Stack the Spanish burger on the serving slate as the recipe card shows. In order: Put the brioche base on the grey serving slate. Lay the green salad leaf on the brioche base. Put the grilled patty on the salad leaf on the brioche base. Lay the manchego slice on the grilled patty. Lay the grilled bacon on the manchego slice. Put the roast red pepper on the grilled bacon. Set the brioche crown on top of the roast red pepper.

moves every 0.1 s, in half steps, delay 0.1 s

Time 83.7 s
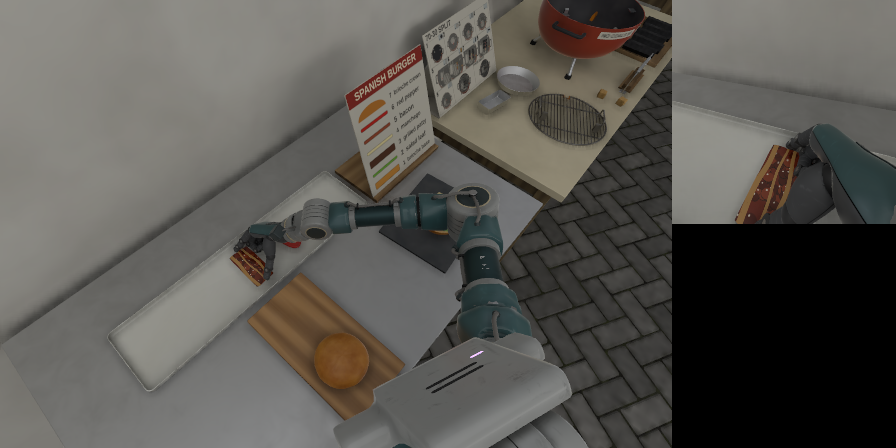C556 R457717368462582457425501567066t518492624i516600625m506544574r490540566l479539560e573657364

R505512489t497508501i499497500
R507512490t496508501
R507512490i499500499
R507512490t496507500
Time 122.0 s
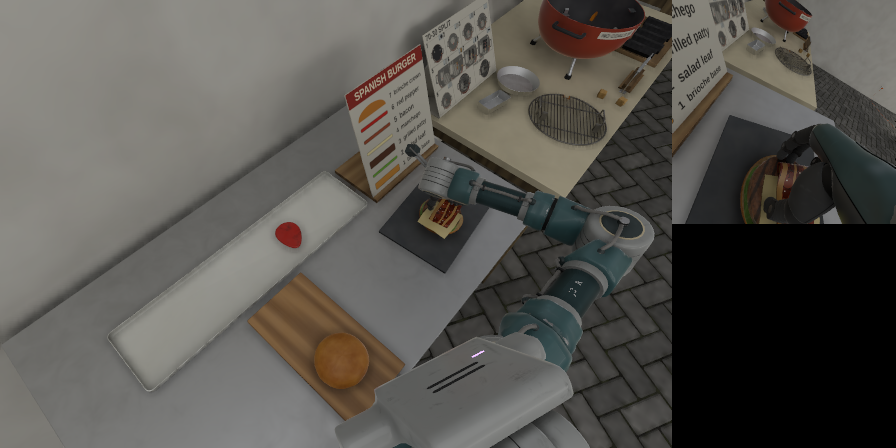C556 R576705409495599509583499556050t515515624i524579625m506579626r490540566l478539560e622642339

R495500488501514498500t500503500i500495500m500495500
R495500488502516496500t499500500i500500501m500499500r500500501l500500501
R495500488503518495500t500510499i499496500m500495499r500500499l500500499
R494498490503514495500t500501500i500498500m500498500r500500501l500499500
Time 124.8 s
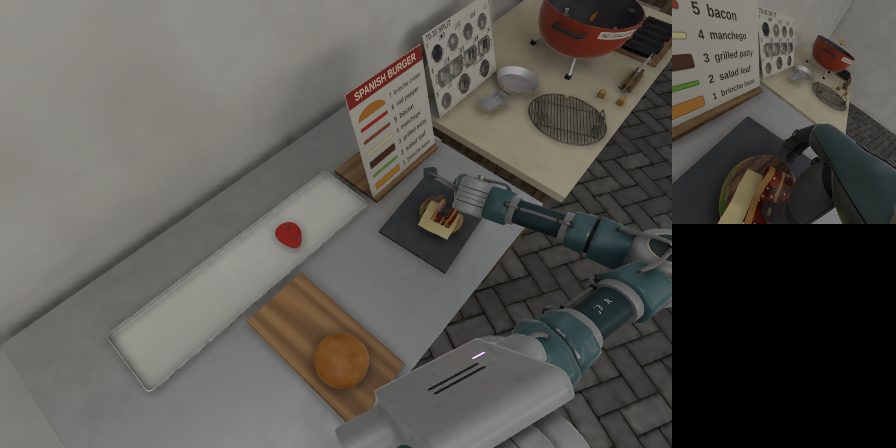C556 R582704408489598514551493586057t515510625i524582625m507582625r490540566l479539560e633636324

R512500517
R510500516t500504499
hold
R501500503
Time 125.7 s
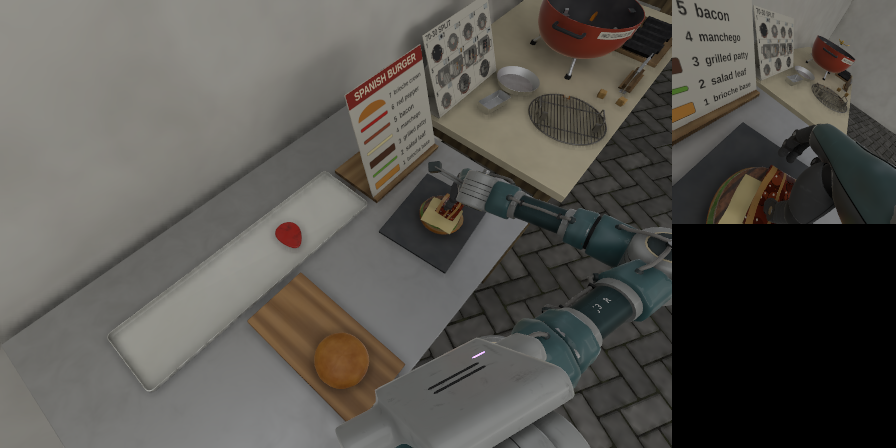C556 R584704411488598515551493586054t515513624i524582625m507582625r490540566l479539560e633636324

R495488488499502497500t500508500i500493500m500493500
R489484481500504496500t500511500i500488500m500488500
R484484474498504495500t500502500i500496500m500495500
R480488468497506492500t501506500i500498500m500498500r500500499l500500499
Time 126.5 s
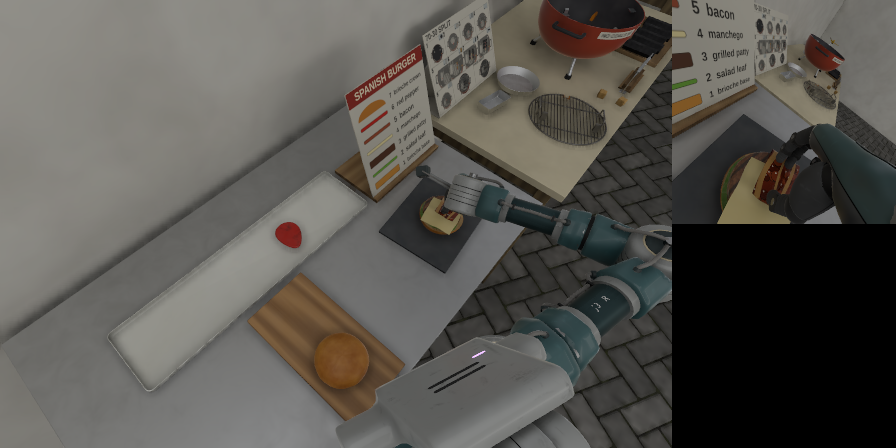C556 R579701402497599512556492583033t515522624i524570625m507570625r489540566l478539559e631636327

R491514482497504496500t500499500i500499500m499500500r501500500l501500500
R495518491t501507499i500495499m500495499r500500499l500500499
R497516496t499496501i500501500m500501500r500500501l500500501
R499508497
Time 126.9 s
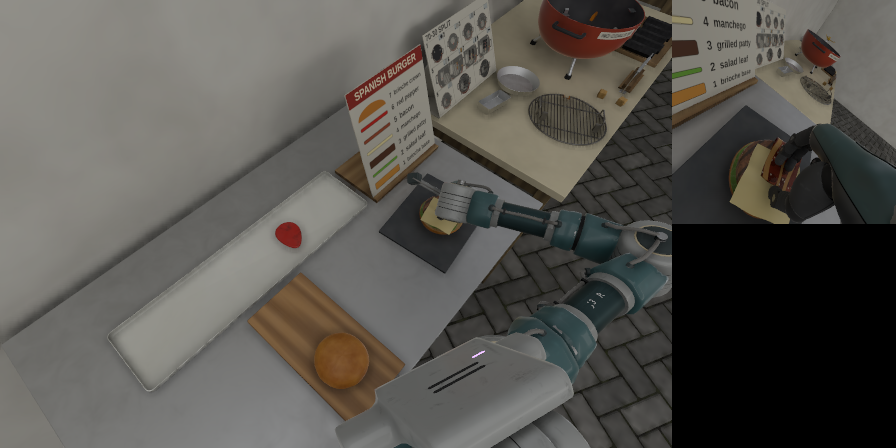C556 R577704400499599511557492581025t515528624i524567625m506567625r490540565l479539559e630637329

Ri500502501m500502501
Rt500496501
hold
Rt500499501i500497500m500498500
R498502495503500499500t500503501i500494500m500495500
R496502494504500497500
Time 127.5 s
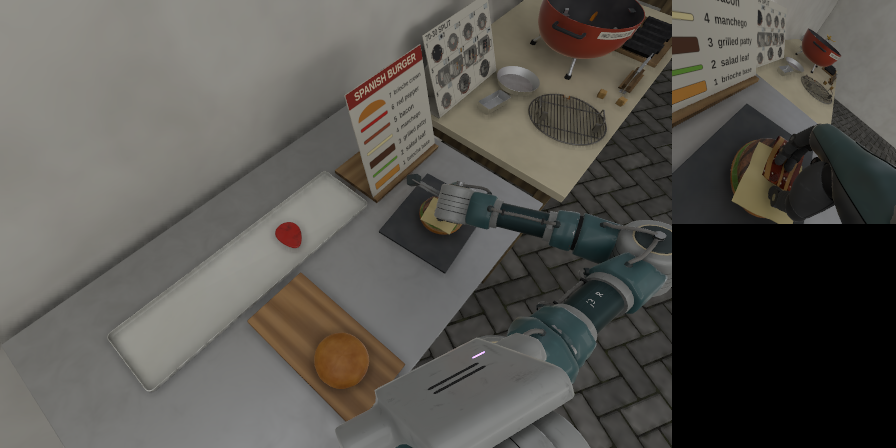C556 R577704400499599511557492581025t515528624i524567626m506568625r490540566l479539560e630637329

R495504491504500497500t500504500i500495500m500495500
R495504491504500497500t500503499i500498499m500498499
R495504491504500497500t501510497i499494498m500495498r500500498l500500498
R496504494504500495500t499500500i500498500m500499500r500500501l501500500
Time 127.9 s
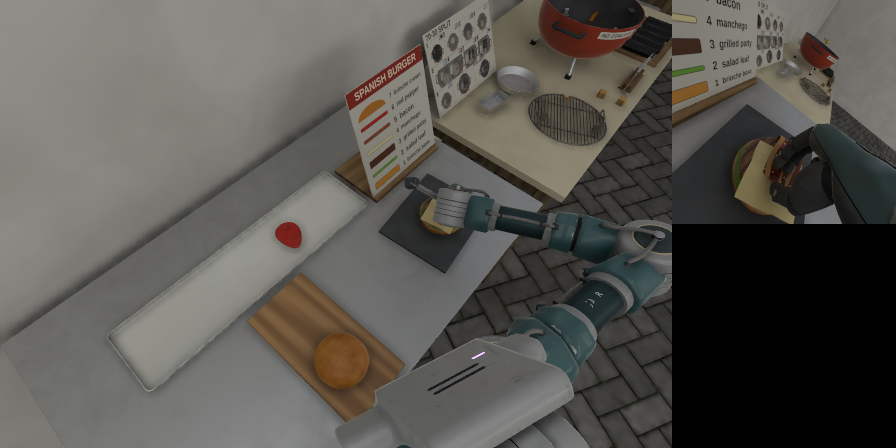C556 R576704398500599514557489581014t515533624i524561625m506562625r490540566l479539560e630637329

R501502503t500507498i499496499m500496499r500500499l500500499
R504500511t501513496i499494498m500494498r500500497l501501498
R507502517t500497502i500502501m500501501r500500501l500500501
R506500519r500500501
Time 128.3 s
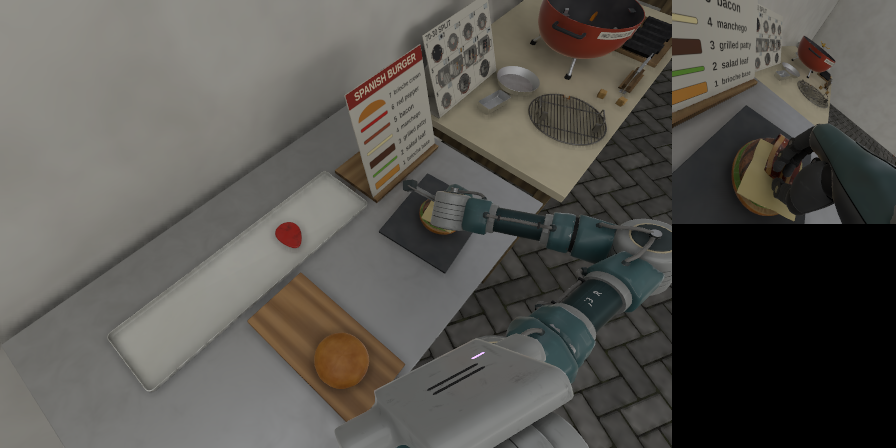C556 R577705400502599515557487581000t516543621i522555623m506557623r490540564l479539558e629637330

R505498518t499488504i501506502l500500502
R506502516t500491502m500503501
R504504511t501493501m500501500
hold
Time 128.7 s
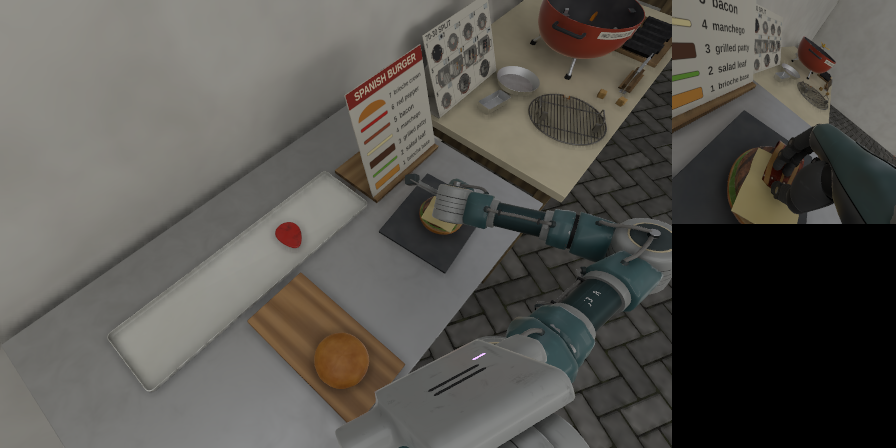C556 R578704403502599515557486581015t513531625i523561626m506561625r490540566l479539559e629637330

hold
R498506499t503499500
R498504499t503497500i500503500m500503500
R501496503500500500500t503495500i500504500m500504500
R504488506497500501500t504495500
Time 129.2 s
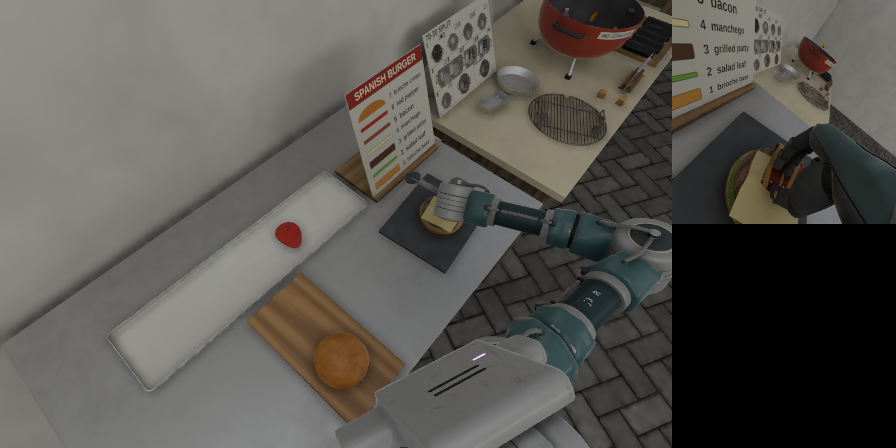C556 R578704404502599515557487581019t513529624i523563626m506563625r490540566l479539559e629637330

R509482513493500505500t503496500
R518478518486502511500t501500500
R528482525480502514500t499503500
R531490528476502517500t498503500
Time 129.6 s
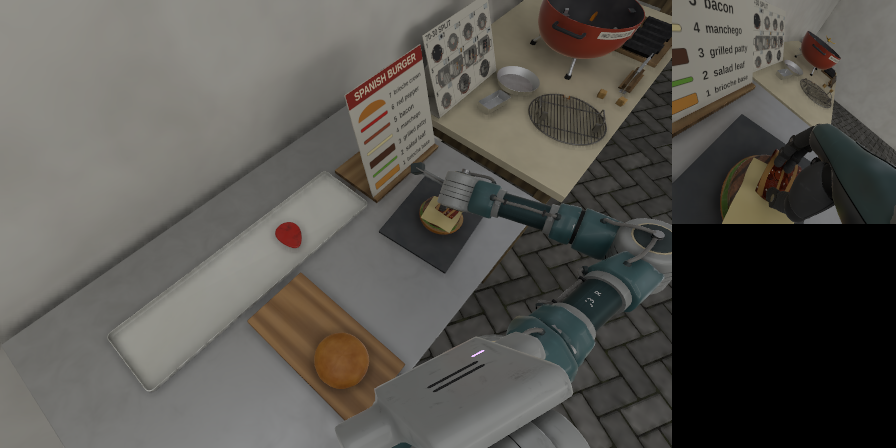C556 R581701407497600507558496581026t517525624i523565626m506565625r490540566l479539559e630637329

R531498528476502517500
R527502527478502518500t499501500
R520510519485500513500
R511516510492500507500
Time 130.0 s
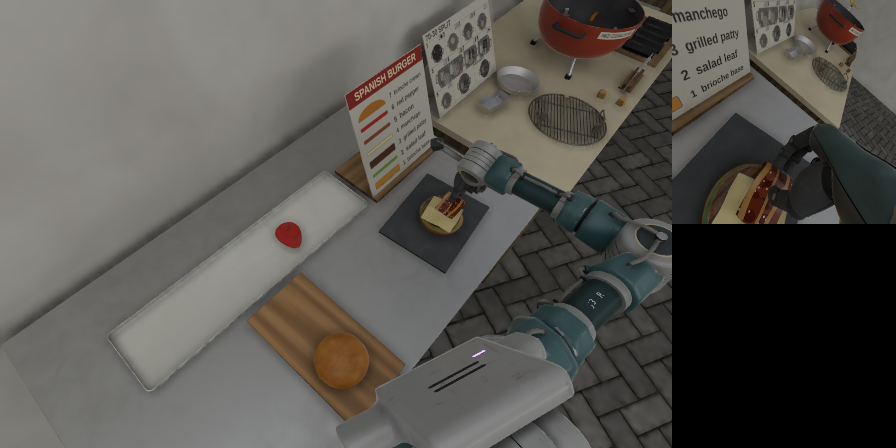C556 R587701413484598491558517579023t515527624i523565626m506566625r490540566l479539559e629637330

R504520500496500503500
R501518498
R500512496
hold
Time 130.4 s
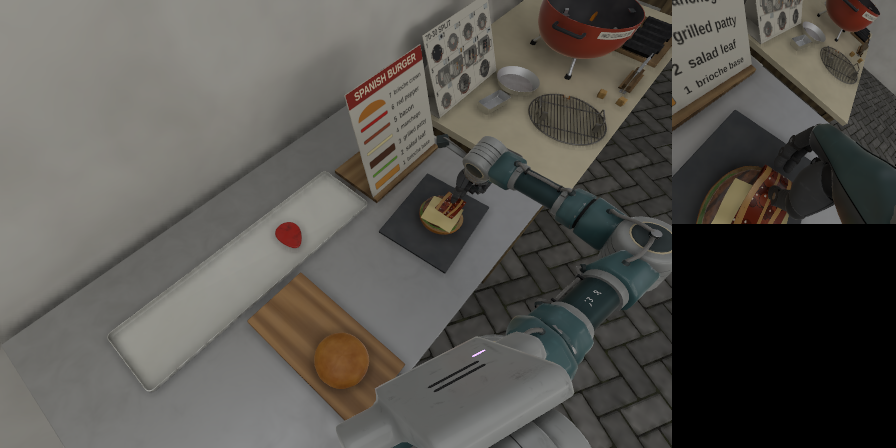C556 R588705413482598488558520579023t515528625i523565626m506566625r490540566l479539559e629638331

hold
hold
R497500496498500499500t500505500i500494500m500495500
R496500494497500501500
R495500493t500505500i500494500m500495500
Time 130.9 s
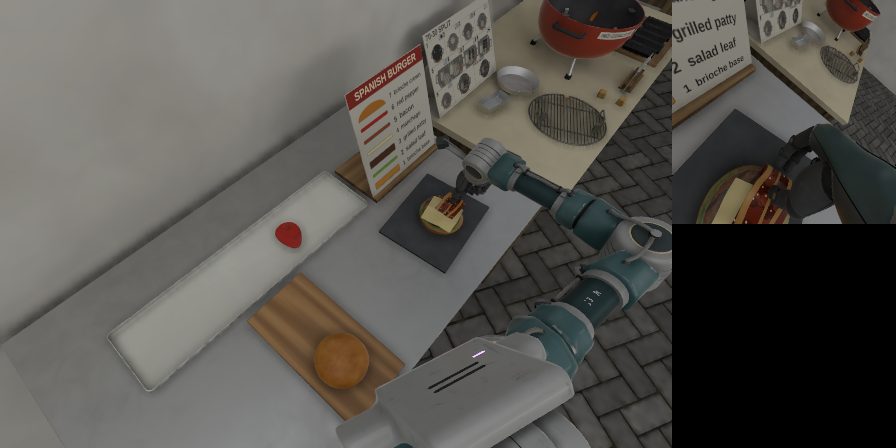C556 R587705413482598487558521579019t515530625i524563626m506563625r490540566l479539559e629638331

R497498492t500505500i500494500m500495500
R495498491501500498500t500505500i500494500m500495500
R495498491t500505500i500493500m500495500
Rt500506500i500493500m500495500
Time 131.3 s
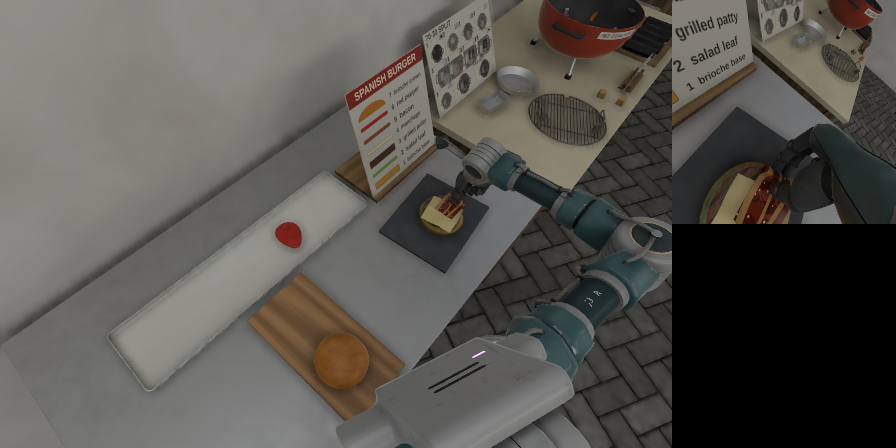C556 R587705412482597487558521579007t515535625i524556626m506558626r490540566l479539559e629637331

R496500494t500505500i500493499m500495500
Rt500506500i500493498m500495500
R498500495t500508499m500494499
Rt500506499m500493499
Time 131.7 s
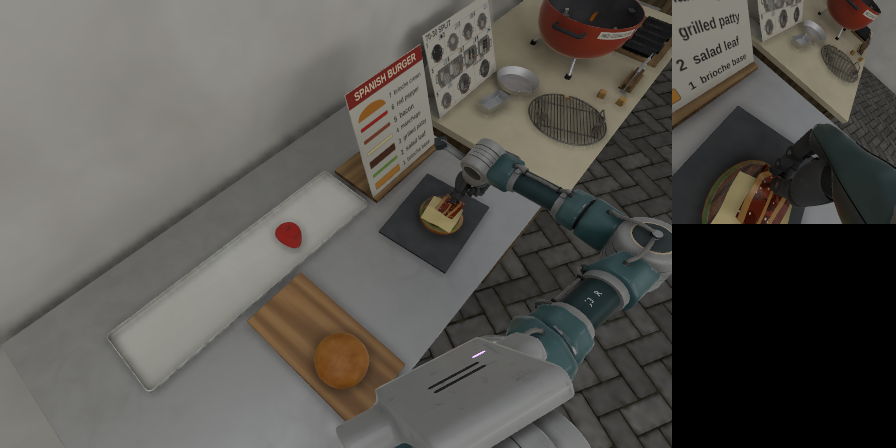C556 R586704412482598487558521579000t515538626i525551626m506554626r490540566l479539559e629637330

Rt500507498i498496499m500497498
Rt500512496i497493498m499494497r500500499l500500499
Rt501517494i496491496m499492495r500500497l500500497
Rt501518493i497490496l501500497
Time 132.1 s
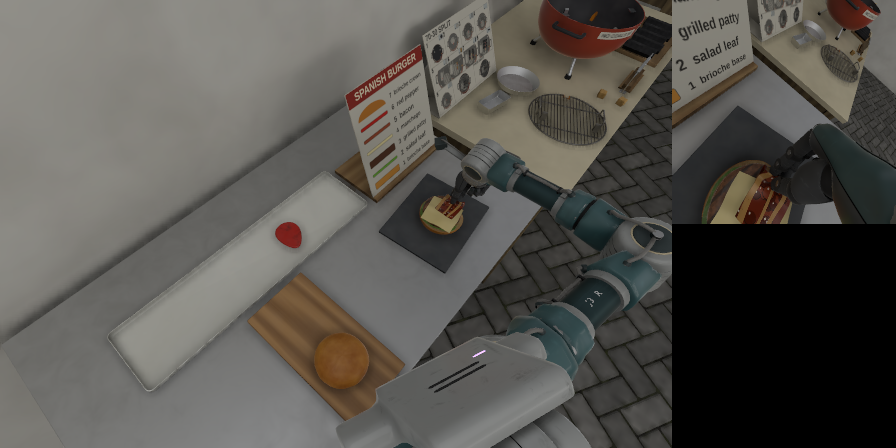C556 R586704411482598487558521579000t515539626i525551626m506552626r490540565l478539558e629637330

Rt501518494r500500497
Rr500500497l501501498
R497498496503500499500l501500498
R497490496505500498500r500500497l500500498
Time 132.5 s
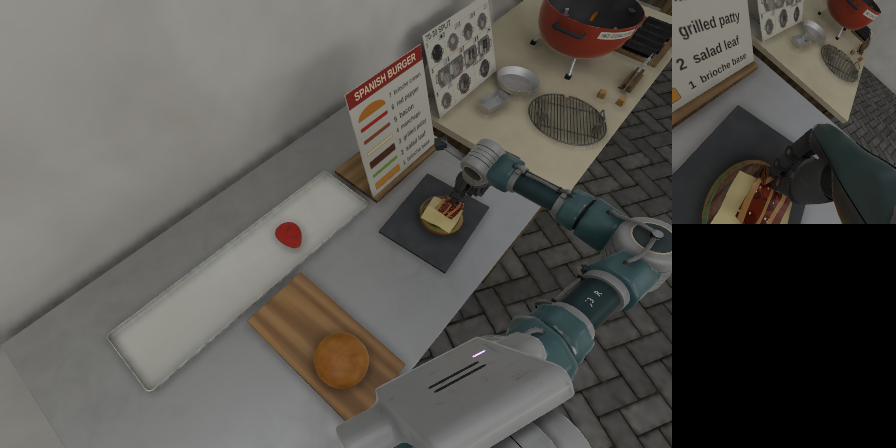C556 R586705411482598488558520579000t515539625i526549625m507552626r490540561l479540555e629637330

R498482495511500496500r500500497l500500498e510504489
R499476493519500494500l500500498
R497474492527502491500r500501498l500501498
R496476489529502490500r500501498l500501498
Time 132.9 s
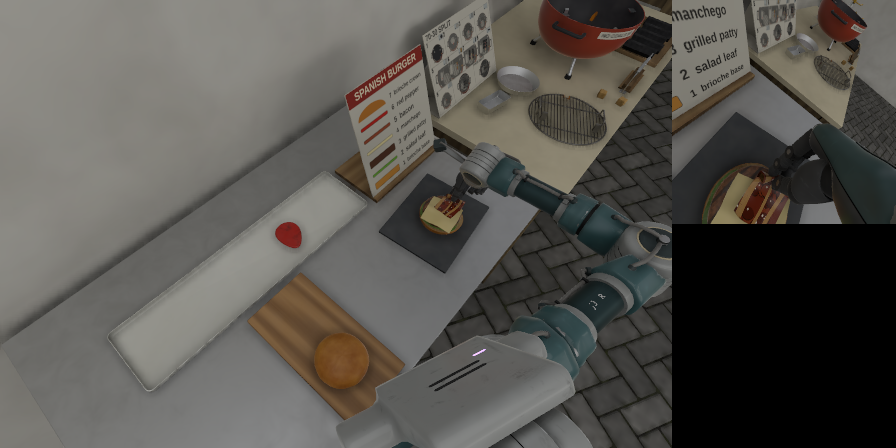C556 R586701411487599500559508580000t515539625i526549625m507553626r490540558l479540553e631637327

R495478491531500491500
R495482491529500492500r500501499l500501499
R497486492524500492500l500501499
R498492495r499501499
